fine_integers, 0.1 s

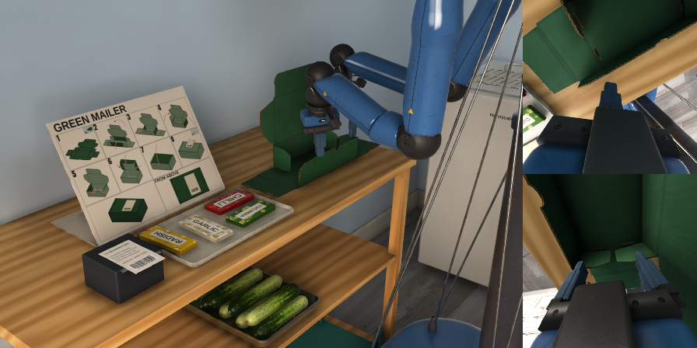R 501 -104 81, 0 0 -100, 100 -1 0, 87. L 411 126 101, 10 -19 -98, -64 -76 9, 0. Base. Camera -524 1486 731, 59 -70 -39, -77 -64 0
50065,-10434,8134,-22263,-22133,54,8736,41059,12606,10120,28045,-10142,2405,0,0,0,0

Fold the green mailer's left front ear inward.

50015,-10495,7043,-22192,-22075,162,8781,40441,14363,8716,29330,-5164,2225,20,-9,0,-1
